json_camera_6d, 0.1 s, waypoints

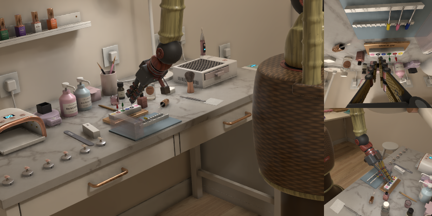R -101 -45 1918, -45 48 75, -73 29 -62, 6. Camera 676, -7 -94 -34
{"arm": {"position": [-0.101, -0.045, 1.918], "rotation": [0.516, 0.827, -0.225, -0.729, 0.286, -0.621], "gripper": 0.006}}

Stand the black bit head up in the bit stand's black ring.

{"arm": {"position": [-0.101, -0.043, 1.919], "rotation": [0.519, 0.823, -0.230, -0.727, 0.282, -0.626], "gripper": 0.007}}
